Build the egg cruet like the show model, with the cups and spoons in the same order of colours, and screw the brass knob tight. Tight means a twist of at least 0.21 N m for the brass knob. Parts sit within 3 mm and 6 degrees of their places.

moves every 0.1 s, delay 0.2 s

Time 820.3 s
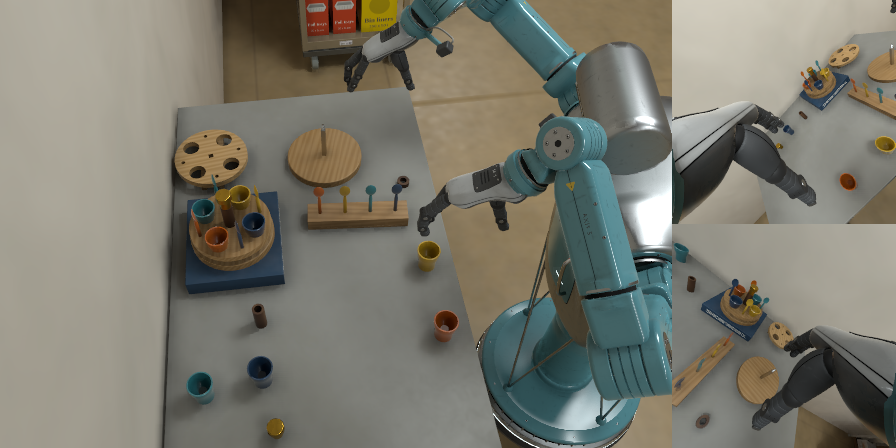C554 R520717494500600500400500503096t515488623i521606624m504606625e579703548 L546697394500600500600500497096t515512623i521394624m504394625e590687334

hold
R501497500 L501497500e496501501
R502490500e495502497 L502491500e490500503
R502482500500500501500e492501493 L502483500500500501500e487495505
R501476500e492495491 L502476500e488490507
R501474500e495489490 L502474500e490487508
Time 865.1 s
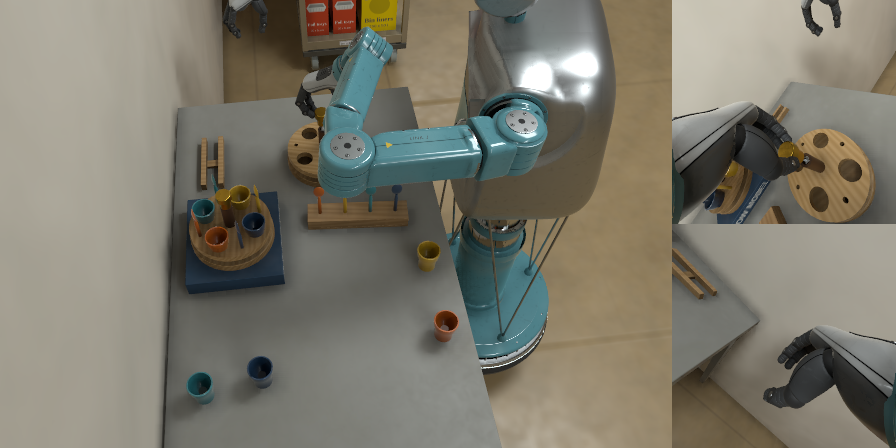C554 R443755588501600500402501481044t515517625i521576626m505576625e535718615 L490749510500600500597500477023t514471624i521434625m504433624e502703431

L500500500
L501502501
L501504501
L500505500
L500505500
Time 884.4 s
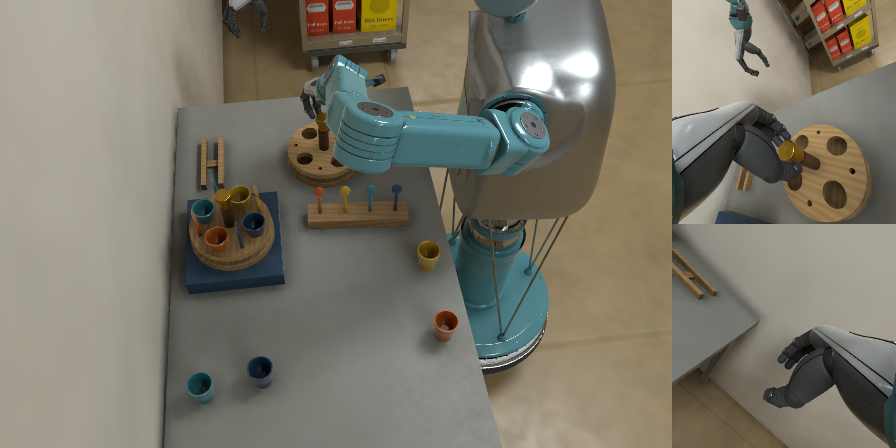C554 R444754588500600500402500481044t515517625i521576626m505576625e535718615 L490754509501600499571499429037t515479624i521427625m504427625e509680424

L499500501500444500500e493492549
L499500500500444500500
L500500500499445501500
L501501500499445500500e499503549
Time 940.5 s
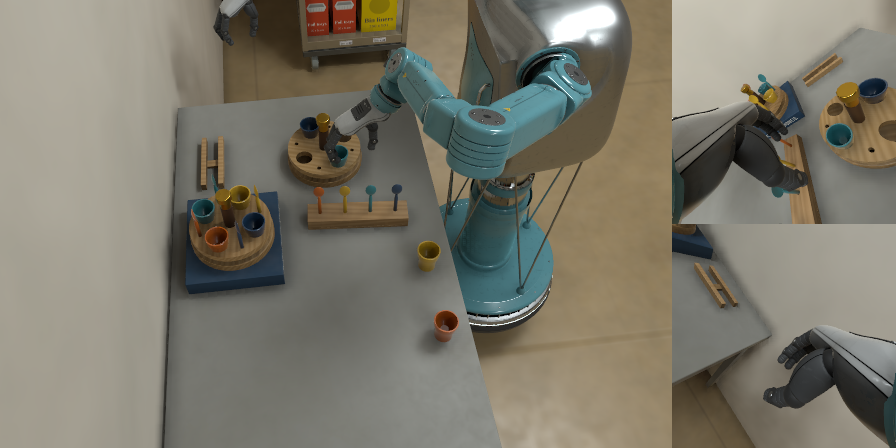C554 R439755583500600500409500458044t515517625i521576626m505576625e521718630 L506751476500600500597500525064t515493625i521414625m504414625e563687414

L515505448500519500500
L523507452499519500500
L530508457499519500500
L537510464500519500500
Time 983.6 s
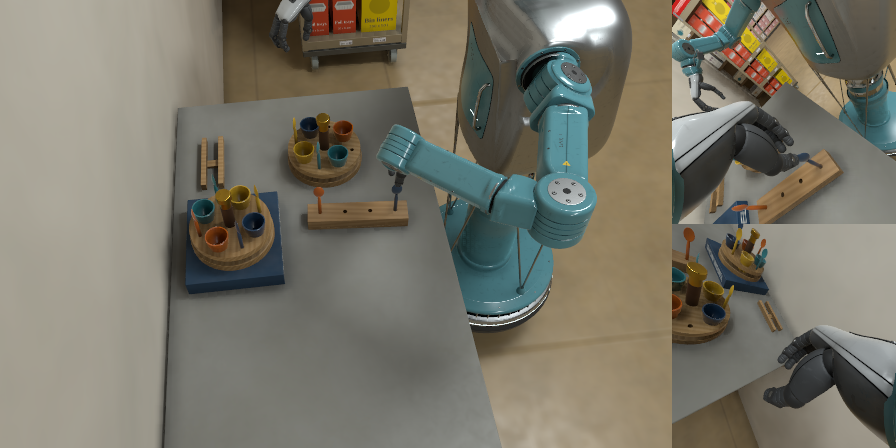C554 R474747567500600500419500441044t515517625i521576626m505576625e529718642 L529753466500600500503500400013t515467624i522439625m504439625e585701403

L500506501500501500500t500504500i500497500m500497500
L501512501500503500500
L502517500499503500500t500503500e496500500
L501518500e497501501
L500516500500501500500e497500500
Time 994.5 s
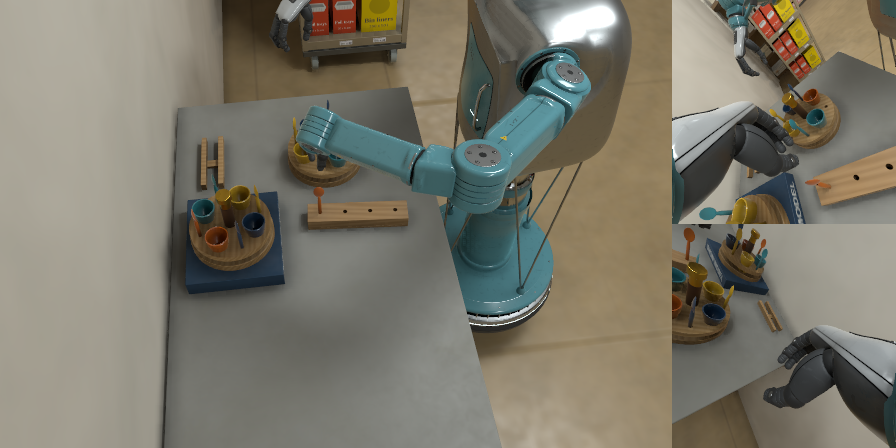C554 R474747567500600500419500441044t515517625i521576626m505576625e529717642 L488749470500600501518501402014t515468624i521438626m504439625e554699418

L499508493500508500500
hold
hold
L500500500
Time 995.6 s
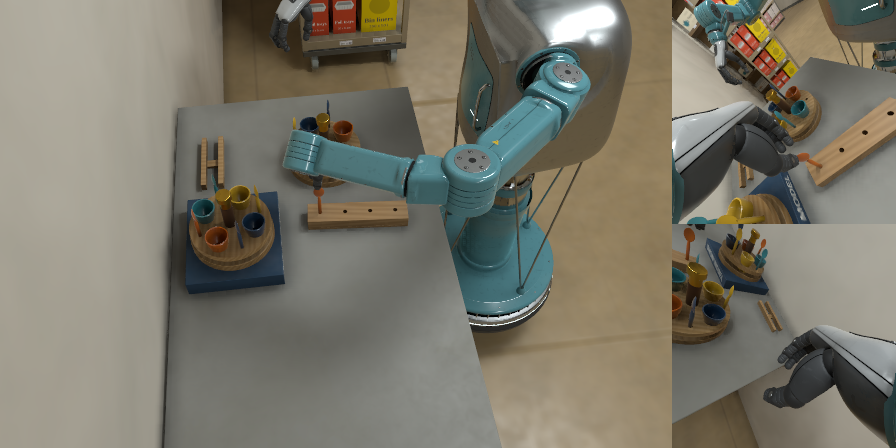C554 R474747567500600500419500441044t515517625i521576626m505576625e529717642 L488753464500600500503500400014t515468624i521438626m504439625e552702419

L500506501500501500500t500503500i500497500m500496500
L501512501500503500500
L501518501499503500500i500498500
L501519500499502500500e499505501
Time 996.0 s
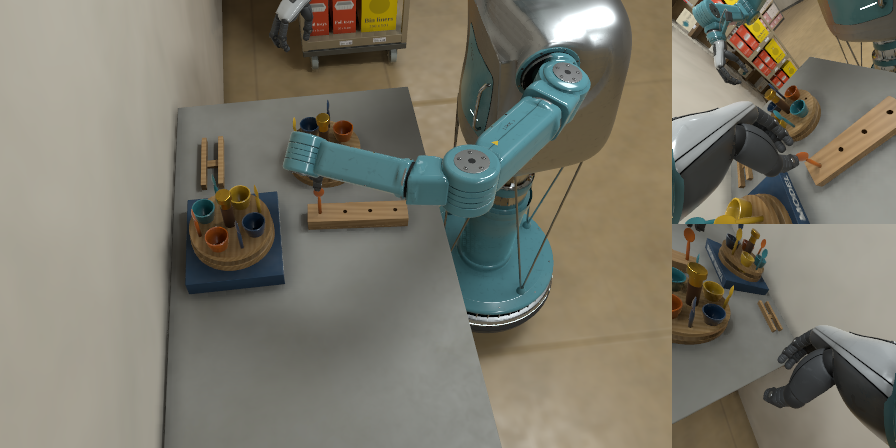C554 R474747567500600500419500441044t515517625i521576626m505576625e529717642 L488756465500600500501500400018t514470624i521436626m504436625e552703419

L501517500e499503501
L500513500t501500500
hold
hold
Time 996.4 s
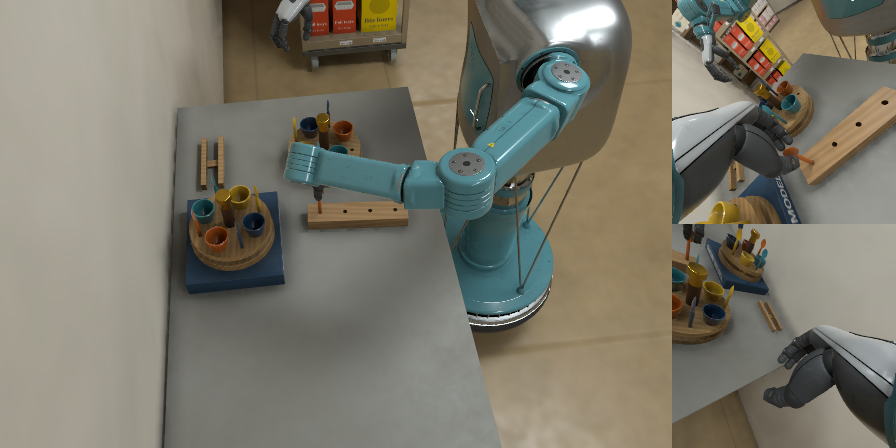C554 R474747567500600500419500441044t515517625i521576626m505576625e529717642 L488762465500600499499499400020t515470624i521436626m504435625e551705420

L500500500
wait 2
Lt500495500i500506500m500505500
hold
Li500506500m500505500
Lt500496500i500506500m500506500
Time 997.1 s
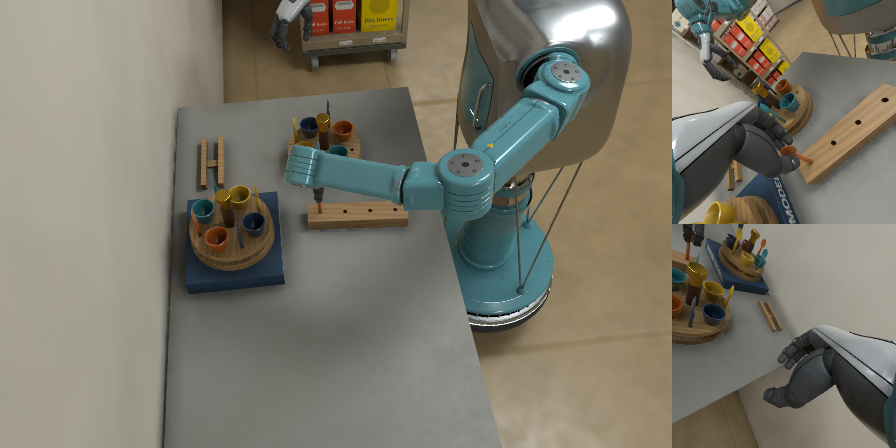C554 R474747567500600500419500441044t515517625i521576626m505576625e529717642 L488763465500600499499499400015t515468624i521439626m504438626e551705420

Lt500496500i500506500m500505500
Lt500496500i500507500m500506500
Lt500499500i500503500m500506500
Lt500496499i500504498m501501499
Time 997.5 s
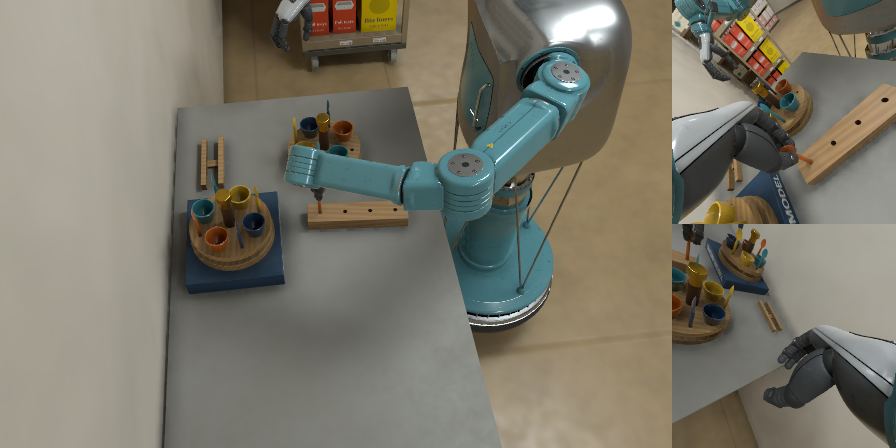C554 R474747567500600500419500441044t515517625i521576626m505576625e529717642 L488763465500600499499499400004t515464625i521445626m504444626e551705420

Lt501492497i499505497m501500498
Lt501487496i499507497m500501498
L500497500t501489496
L500492500m500504499
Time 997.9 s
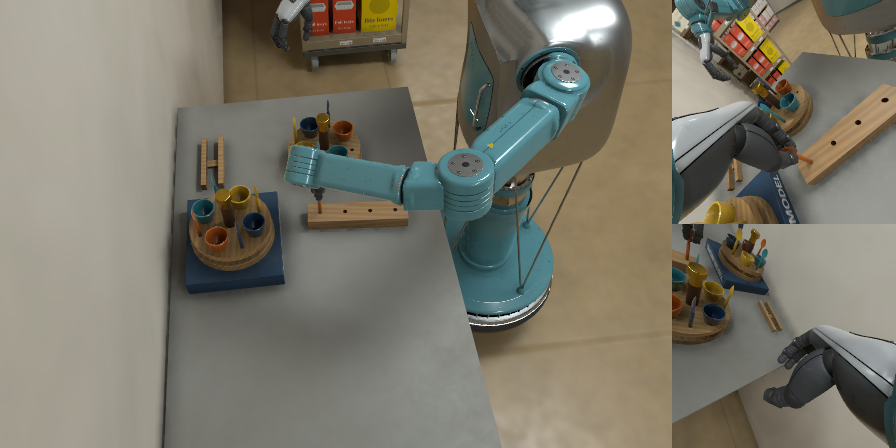C554 R474747567500600500419500441044t515517625i521576626m505576625e529717642 L488763465500600499499499400002t515463624i521447626m504445625e551705420

L500488500i500508497
L500487500
L500485501500499500500
L500483502501497500500
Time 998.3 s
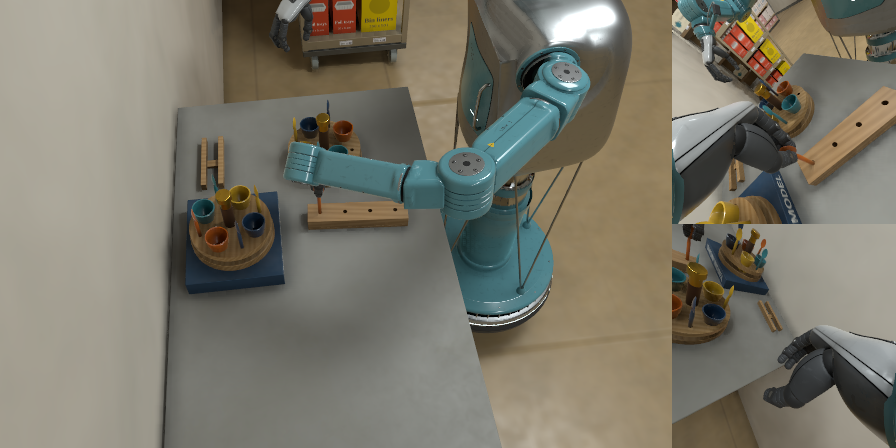C554 R474747567500600500419500441044t515517625i521576626m505576625e529717642 L488760465500600499499499400002t515463624i521447626m504446625e551703420

L502481505501493500500
L505481511500486500500
L508483518500482500500e514485491
L510485522500481500500
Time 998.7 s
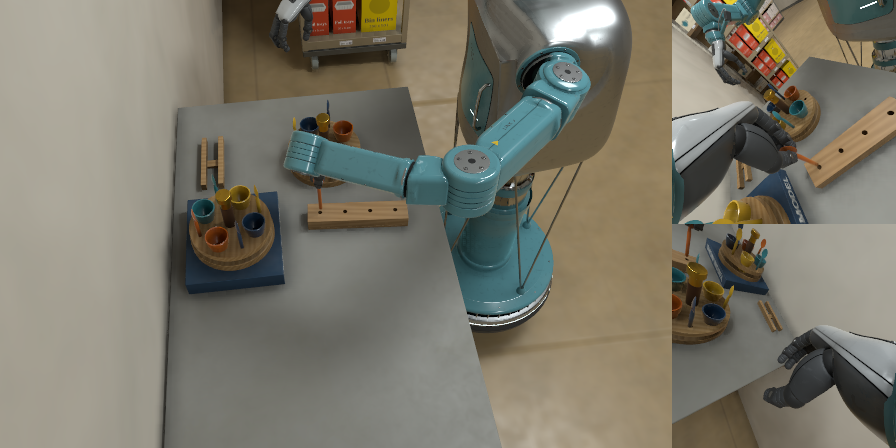C554 R474747567500600500419500441044t515517625i521576626m505576625e529717642 L489752466500600500507500400002t515463624i522447626m504446625e554700418

L510486523500481500500
L510488523501480500500
L510489524501480500500
L510489524501480500500
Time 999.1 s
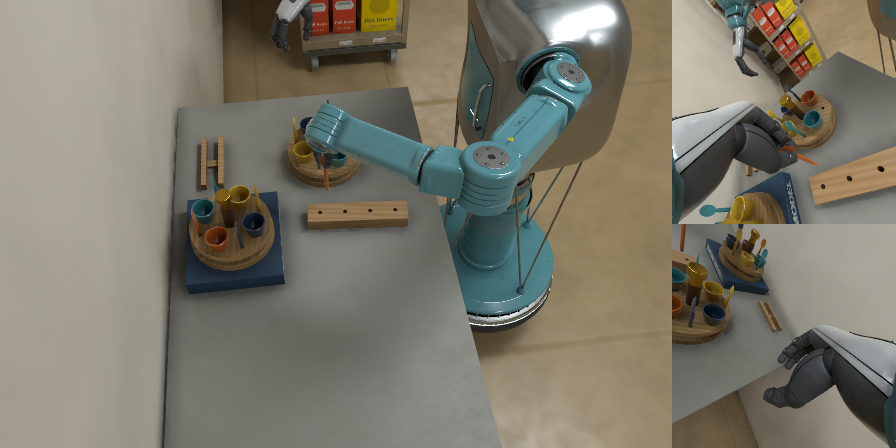C554 R474747567500600500419500441044t515517625i521576626m505576625e529717642 L493746475500600499534499406002t515463624i522447626m504446625e559694415

L510489525500481500500
L510491525500481500500e501479506
L510492525501480500500e500475509
L511493525501480500500e498476511
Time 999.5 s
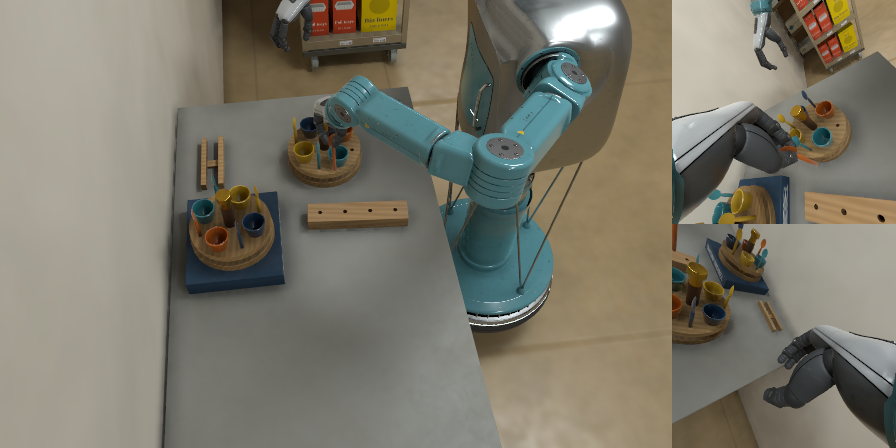C554 R474747567500600500419500441044t515517625i521576626m505576625e529717642 L497742485500600499559500419002t515463624i522447626m504446625e561687416

L511495525501480499500t502490497
L511498526500480499500
L510502525500480500500
L510507524500480500500
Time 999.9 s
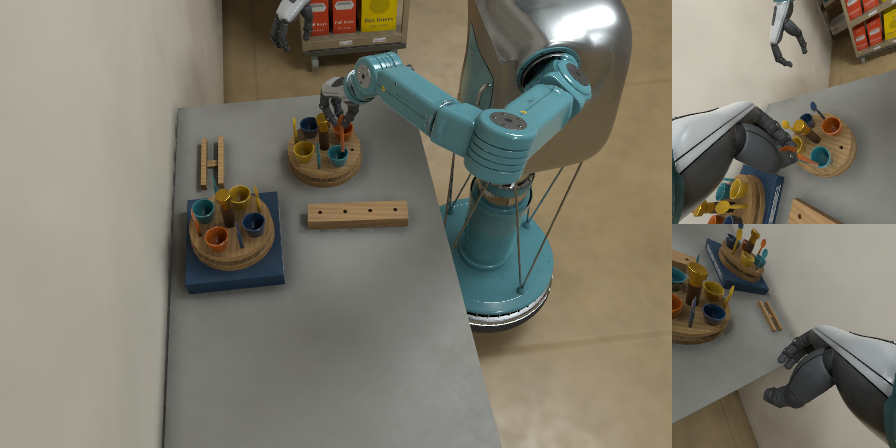C554 R474747567500600500419500441044t515517625i521576626m505576625e529717642 L501739496500600500579500439002t515463624i522447626m504446625e559678421

L509513521501480500500
L507520517501480500500
L504523511501481500500
L502523506500483500500e482501520
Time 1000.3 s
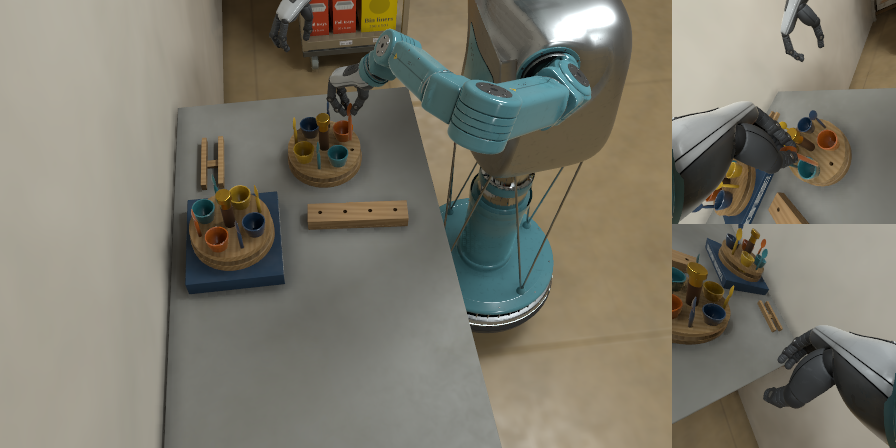C554 R474747567500600500419500441044t515517625i521576626m505576625e529717642 L505743505500600500593500464002t516463624i522447626m504446625e551674431

L501517502500488500500e487503515
L500508501500494500500e494501507
Le498502501
hold
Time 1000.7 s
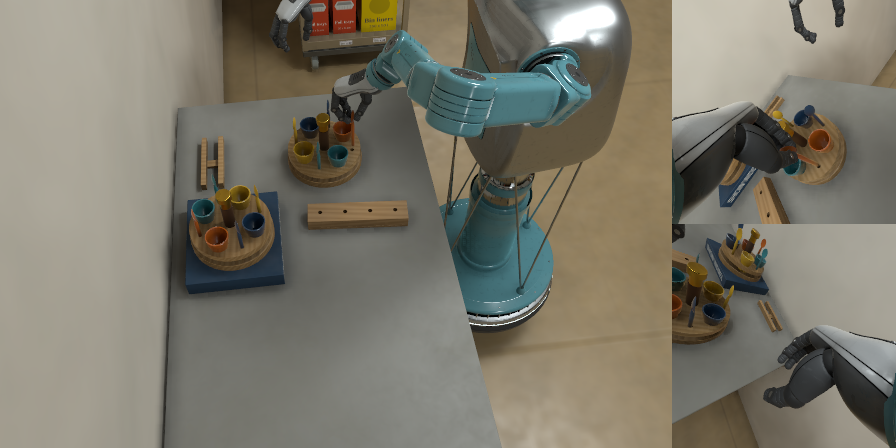C554 R474747567500600500419500441044t515517625i521576626m505576625e529717642 L506751507500600500599500484002t516463624i522447626m504446625e546675437

hold
L500501498
L500502497
L500504498
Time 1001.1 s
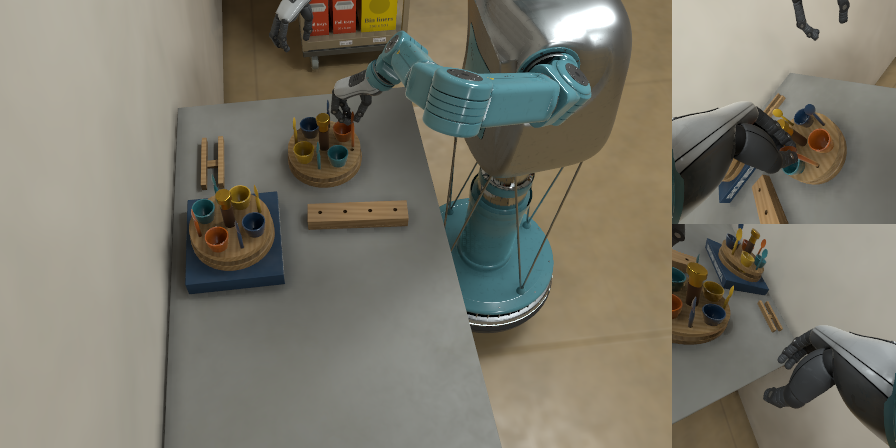C554 R474747567500600500419500441044t515517625i521576626m505576625e529717642 L506752507500600500599500484002t516463624i522447626m504446625e546675437

L500506499
L500507500
L500506500
hold
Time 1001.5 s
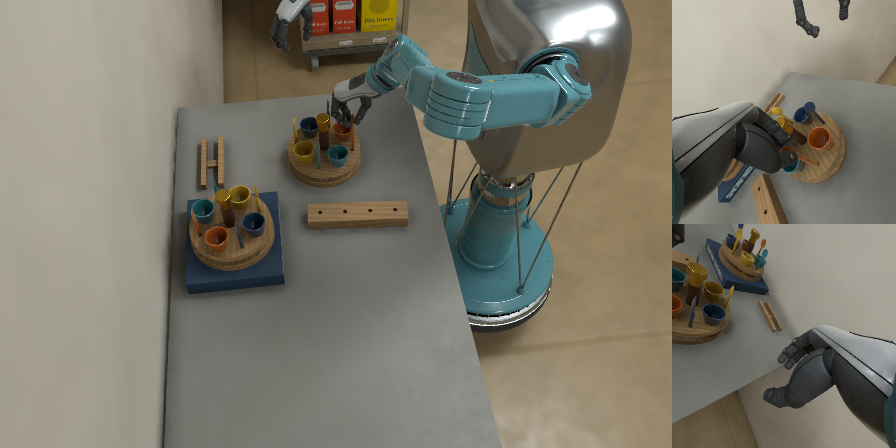C554 R474747567500600500419500441044t515517625i521576626m505576625e529717642 L506753507500600500599500484002t516463624i522447626m504446625e545677436

L500501500
hold
hold
hold
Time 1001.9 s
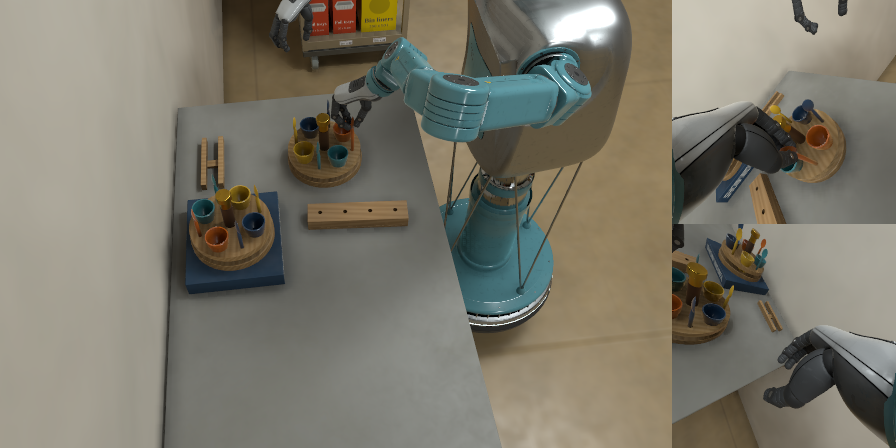C554 R474747567500600500419500441044t515517625i521576626m505576625e529717642 L506755507500600500599500484002t516463624i522447626m504446625e545677436

L500503501499499500500t503489497
L500507501499498499500
L499509501499497499500
L499509501499497499500
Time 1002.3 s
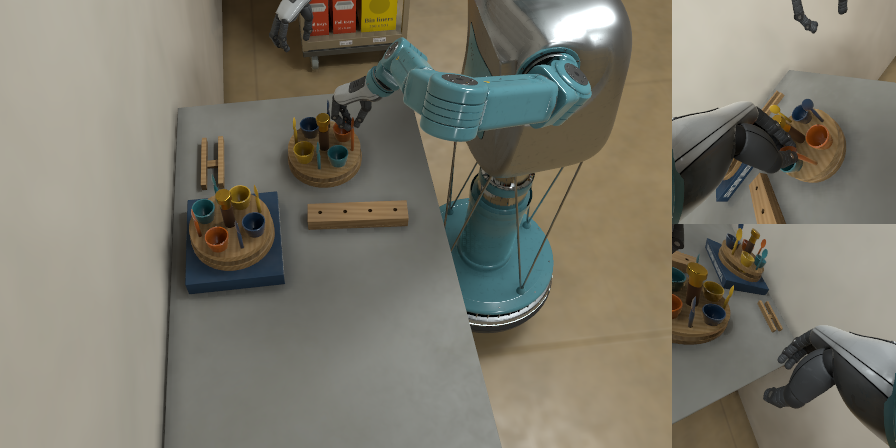C554 R474747567500600500419500441044t515517625i521576626m505576625e529717642 L506756507501600499599499486002t516463624i522447626m504446625e544678437

L500509501499497499500
L500508501499498499500e495501508
hold
hold
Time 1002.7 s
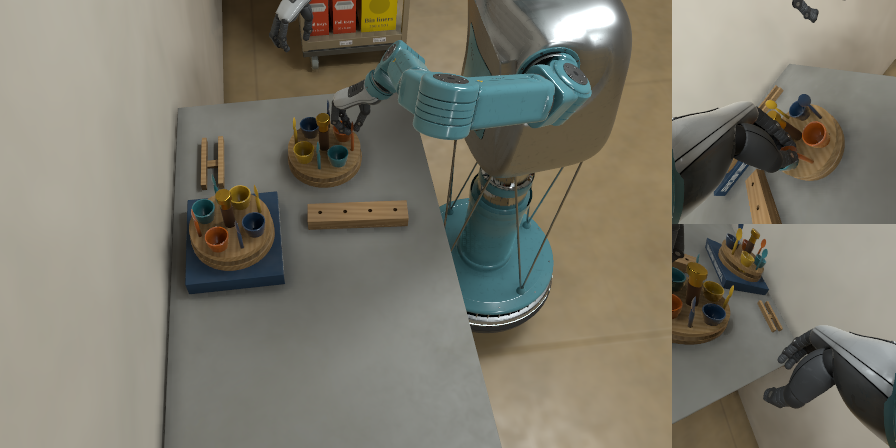C554 R474747567500600500419500441044t515517625i521576626m505576625e529717642 L506760507502600498599498490002t516463624i522447626m504446625e541679440

L500500500
hold
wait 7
Lt501491497i499506498
Lt500496499i499503499m500501499
